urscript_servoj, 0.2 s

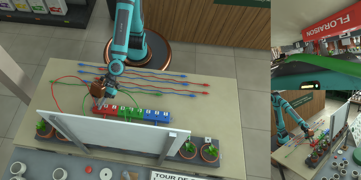R joints 1 -3 127 -95 20 108, 735 -88 53, 79 -35 -50, 41 91 0, 25. Camera 1138 201 1023, -48 -10 -87, -17 99 -2
servoj([0.0199, -0.0502, 2.2135, -1.6630, 0.3431, 1.8792])
rq_move(198)

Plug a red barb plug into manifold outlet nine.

servoj([0.0205, -0.0497, 2.2117, -1.6433, 0.3417, 1.8604])
rq_move(196)
